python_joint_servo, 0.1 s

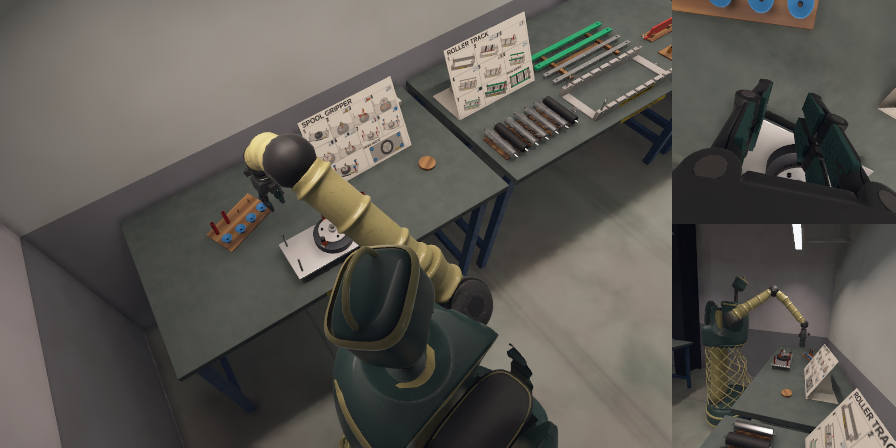R joints 132 -13 -12 92 24 -44 -15, 820 -202 1021, 0 -1 -100, -3 -100 1, 36. Torso joints 707. Base. Camera -115 219 2289, 45 -33 -83, -70 -71 -11
arm.servo_j([2.311, -0.227, -0.201, 1.599, 0.424, -0.776, -0.256])
arm.gripper.move(0.036)
torso.move(0.707)
base.move(0.000, 0.000, 0.000)

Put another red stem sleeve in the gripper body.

arm.servo_j([2.255, -0.223, -0.164, 1.471, 0.362, -0.820, -0.156])
torso.move(0.706)
